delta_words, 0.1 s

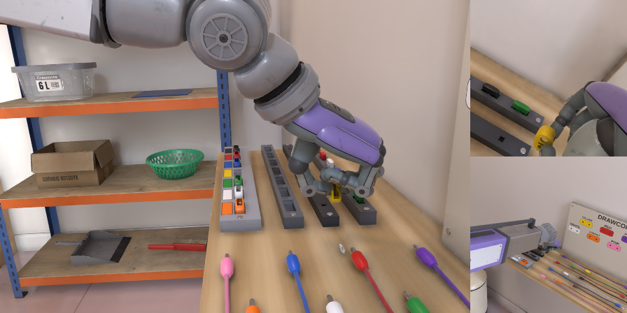R 108 169 396, 0 98 22, 100 0 1, 0, tips 18 36 104, 19 59 104, 7 33 78, -8 30 70, -17 31 63. Base. Camera 212, -1 28 96, 100 5 0

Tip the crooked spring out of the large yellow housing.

R left 13 up 2 away 20 tipnear 10 open 1t500501499i501497498m500500499r500500498l501500500 B500500500
